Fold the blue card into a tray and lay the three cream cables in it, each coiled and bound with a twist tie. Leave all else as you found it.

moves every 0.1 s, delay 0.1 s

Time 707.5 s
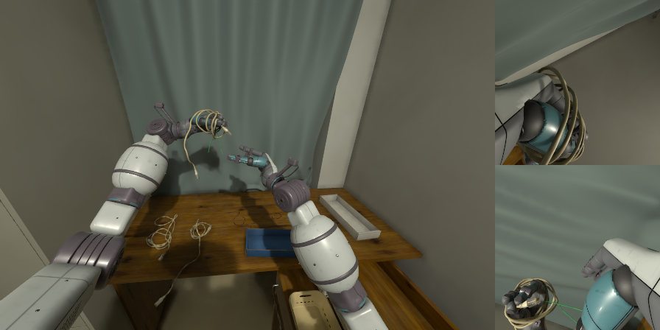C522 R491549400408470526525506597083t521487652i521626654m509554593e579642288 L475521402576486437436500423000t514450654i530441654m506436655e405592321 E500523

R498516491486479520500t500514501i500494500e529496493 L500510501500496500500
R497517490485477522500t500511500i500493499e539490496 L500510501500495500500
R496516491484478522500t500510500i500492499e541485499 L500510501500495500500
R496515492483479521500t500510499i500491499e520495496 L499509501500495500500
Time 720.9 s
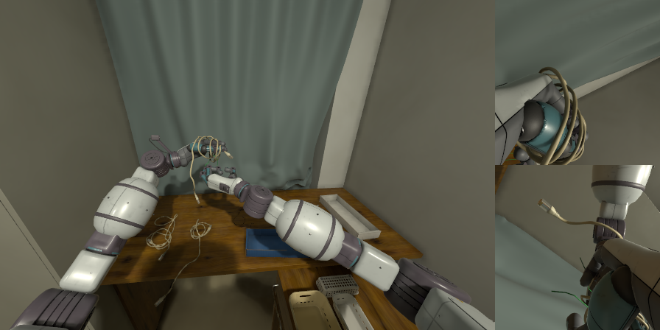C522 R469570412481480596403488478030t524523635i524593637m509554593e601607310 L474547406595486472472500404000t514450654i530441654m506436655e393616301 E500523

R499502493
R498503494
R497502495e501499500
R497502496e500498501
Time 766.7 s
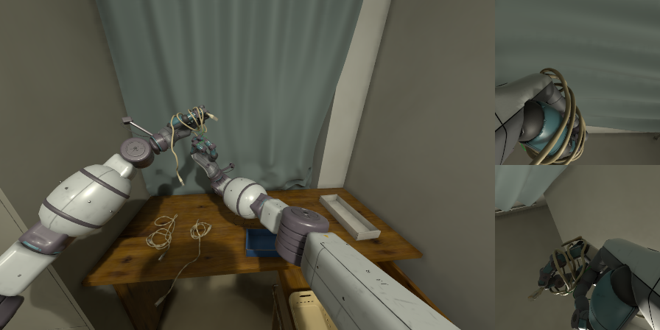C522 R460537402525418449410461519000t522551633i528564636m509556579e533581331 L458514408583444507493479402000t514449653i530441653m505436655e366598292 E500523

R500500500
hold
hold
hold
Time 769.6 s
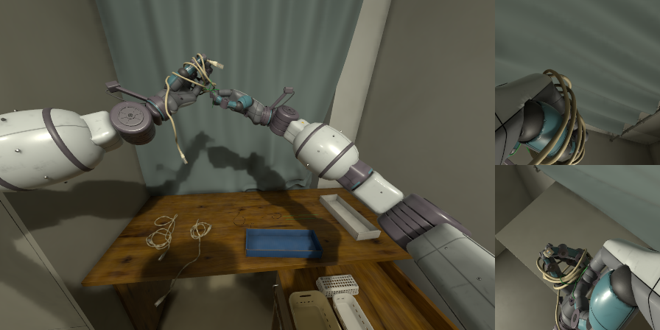C522 R475501381426494433437470572000t522551633i528564636m509556579e599569325 L466478388562422511484474405000t513451654i530442653m505436655e348539284 E500523

R502489498523514490500e509486498 L499493498500498498500
R501491498523514490500e514480497 L498495498500498498500
R500492498520512492500 L498496499
R501495499512507495500 L499497500500499500500
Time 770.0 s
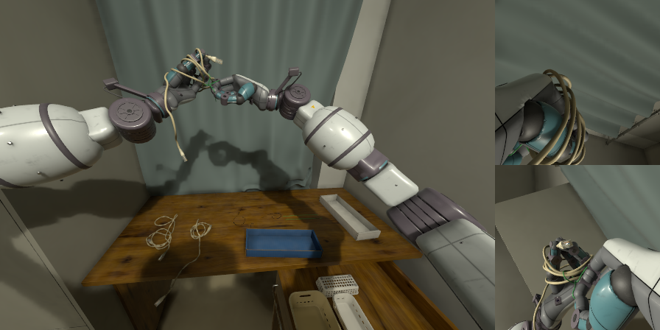C522 R475499381415524453447455572000t522551633i528564636m509556579e603564324 L465476387559420514486473405000t513451654i530442653m505436655e348536283 E500523

R500499500 L500499500500499500500
hold
L500500501
hold
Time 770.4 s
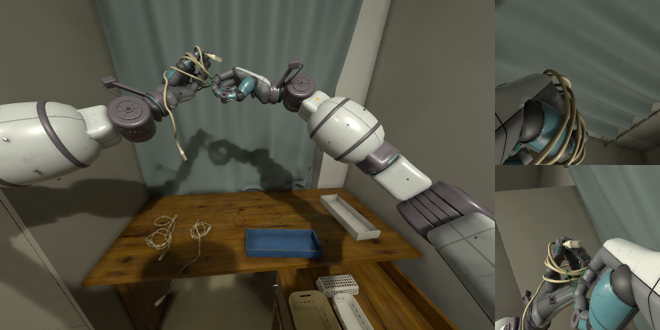C522 R475497381414533461449449570000t522551633i528564636m509556579e605560324 L465475387559420514487473405000t513451654i530442653m505436655e348535283 E500523

hold
L501499499
hold
L500500500
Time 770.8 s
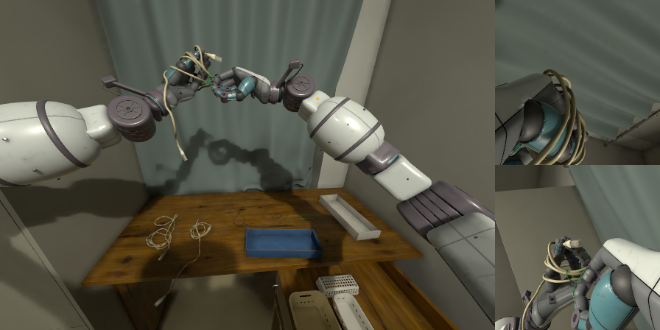C522 R475497381414533461449450570000t522551633i528564636m509556579e605560323 L465475387559420514487473405000t513451654i530442653m505436655e348535283 E500523

hold
hold
hold
hold
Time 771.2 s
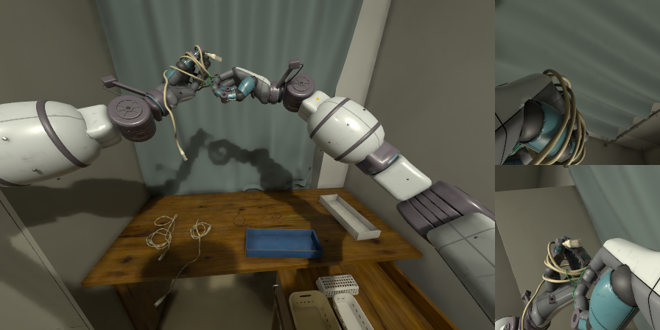C522 R475498381414533461449450570000t522551633i528564636m509556579e605560323 L465475387559420514487473405000t513451654i530442653m505436655e348535283 E500523

E506487
E516464
E526442
E528436
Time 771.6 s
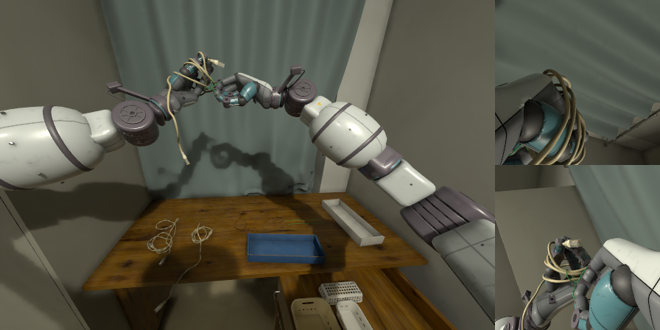C520 R478499381413533463451450571000t522551633i528564636m509556579e607561321 L468475387559420513485473405000t513451654i530442653m505436655e349536286 E501520

E521452
hold
hold
hold
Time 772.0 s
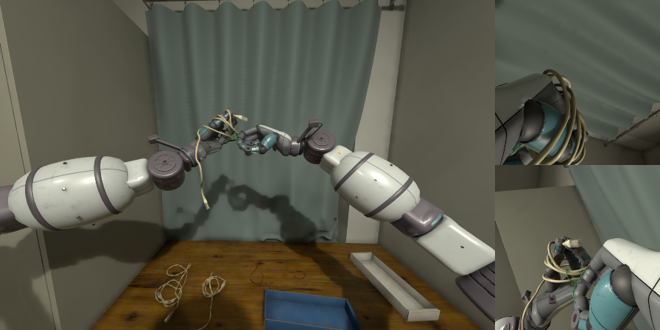C508 R492503383410533471457450575000t522551633i528564636m509556579e615565311 L483480390560420508476473407000t513451654i530442653m505436655e355541300 E506508

hold
hold
hold
R500497499508504494500 L500498499500499499500
R500493498516509488500 L499495499
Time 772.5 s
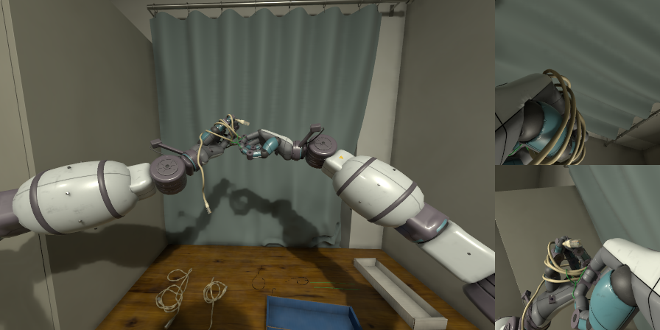C506 R494504383410533472458449575000t522551633i528564636m509556579e616566310 L485481390560420507476473407000t513451654i530442653m505436655e356541301 E507507

R501489496521511485500 L499493497499498498500
R501491496521511485500 L498494497499498498500
R501491497520511485500 L499495497499498498500
R500491498520512486500 L498495499500498499500
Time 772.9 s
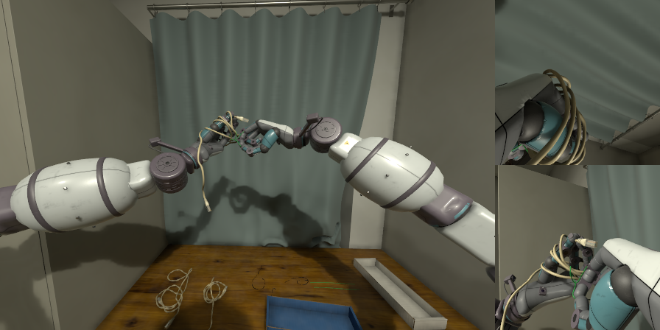C506 R494501383417556499457438565000t522551633i528564636m509556579e621554307 L484478390557419509477473406000t513451654i530442653m505436655e356539301 E507507

R500492498521512487500e515465484 L498495500500498499500
R499493497522512488500 L498494500499498498500
R499491497522512489500 L499493498499498498500
R500493497522512489500 L499494497499497498500
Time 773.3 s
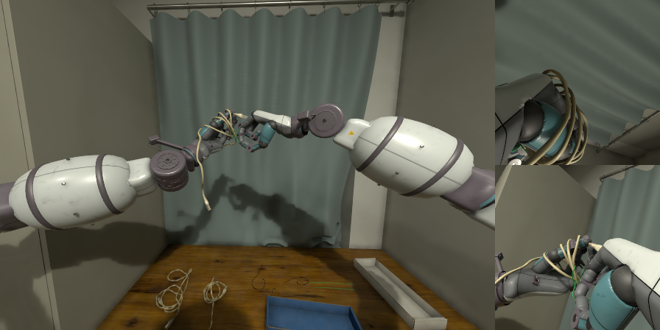C506 R495499384431565531455428552000t522551633i528564636m509556579e627541301 L483476389555417512479473406000t513451654i530442653m505436655e356538301 E507507

R500492497523512489500 L498494498500497498500
R499493497523511490500 L498494499500498498500
R499494498523511490500 L498495500499498498500
R499493499523511490500 L498494500499498498500
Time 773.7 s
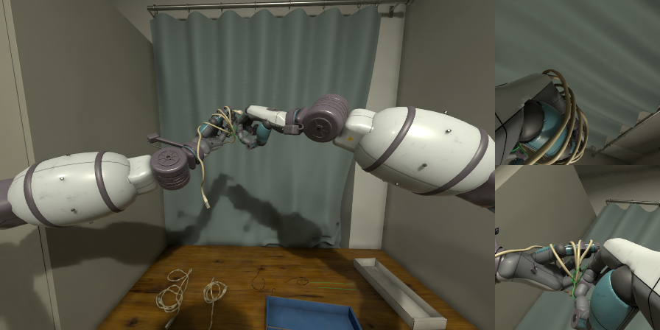C506 R495496384448559561451420535000t522551633i528564636m509556579e630534297 L482474389553416514482473405000t513451654i530442653m505436655e356536301 E507507

R499492498523511490500 L499493499500498498500
R499494498523511491500 L499494498500498498500
R498495498524511491500 L499495498499498498500
R498494498523510492500 L498495499499498498500
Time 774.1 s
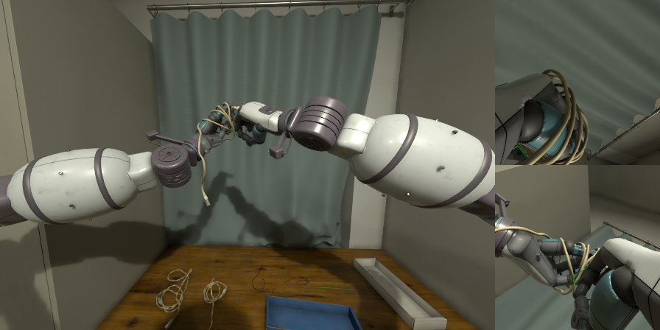C506 R496492384465544583444419519000t522551633i528564636m509556579e628537299 L482471388550415516484473405000t513451654i530442653m505436655e357534301 E507507

R499496499514506494500 L499496500
hold
R500499500501500500500
hold
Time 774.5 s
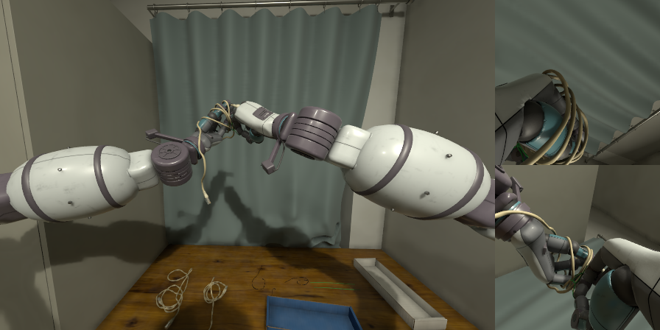C506 R496490384476528593439421508000t522551633i528564636m509556579e627541301 L481470388548414517485472405000t513451654i530442653m505436655e358533301 E507507

hold
hold
R500500501491496502500
R501500501483492505500
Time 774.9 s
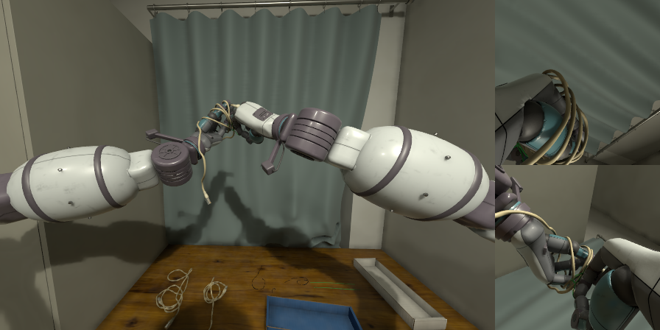C506 R496490384475528593439421508000t522551633i528564636m509556579e626542302 L481470388548414517485472405000t513451654i530442653m505436655e357533301 E507507

R502498501479489506500 L500499499
R502499501478489506500
R502498502477489507500
R501499502477489507500
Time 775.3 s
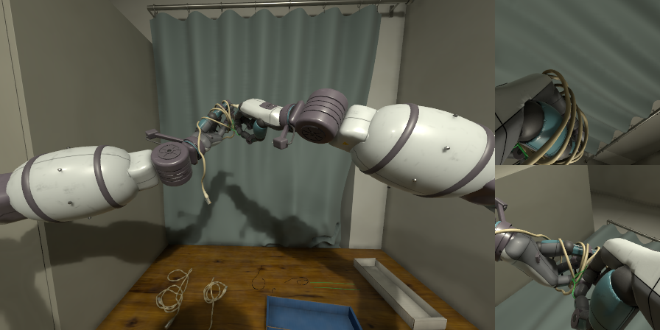C506 R495491384459551576444420523000t522551633i528564636m509556579e629532298 L481470388548414517485473405000t513451654i530442653m505436655e357533301 E507507

R501500503478489507500
R501499503479489506500t503507497i502493496
R501500501486493504500t503503498i501497497m500499503
Rt502495500i499506499m500498509
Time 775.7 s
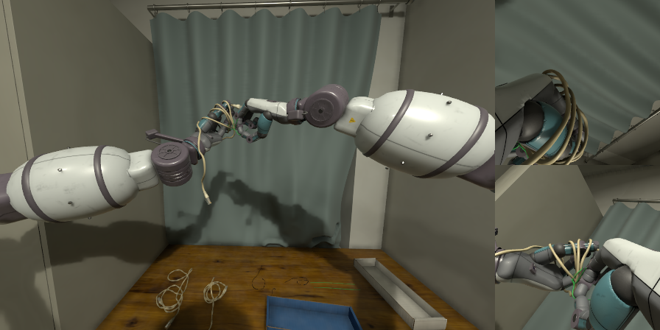C506 R495491384444566550446425539000t522551633i528564636m509556579e629526296 L481470388548414517485472405000t513451654i530442653m505436655e357533301 E507507

Rt501490501i498512500m500500510
Rt502488501i498513500m500498510
Rt500492500i498510500m500500507
Rt500497500i499507500 L500500500
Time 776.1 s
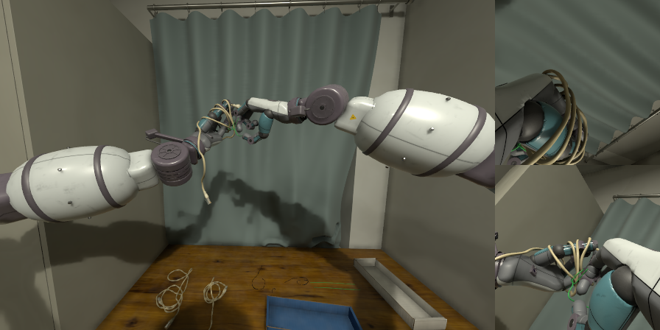C506 R495491383443566549447425540004t524541633i527576635m509554590e628526296 L481470388548414517485473405000t513451654i530442653m505436655e357533301 E507507

hold
hold
Ri499501501
R500500499i499500501
R500501499i500499501
